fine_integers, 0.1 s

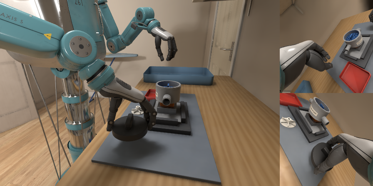R 378 -290 74, 0 1 -100, 92 39 0, 88, tips 15 -8 124, 22 95 126, 4 96 126. L 439 70 203, 9 -7 -99, -90 41 -11, 15, tips 15 -32 125, 21 -61 125, 4 -61 125. Base. Camera 488 -627 298, -22 91 -35, 97 23 -2
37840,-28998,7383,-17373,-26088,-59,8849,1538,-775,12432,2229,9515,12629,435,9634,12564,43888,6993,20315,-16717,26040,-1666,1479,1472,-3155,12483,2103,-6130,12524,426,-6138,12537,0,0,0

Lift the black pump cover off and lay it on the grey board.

37645,-29483,4283,-19064,-24924,60,7372,1938,4325,12332,1930,5915,12429,500,7941,12463,44788,1614,19917,-18208,25084,-1824,1445,1467,-3167,12483,2101,-6119,12515,428,-6124,12555,3,1,0
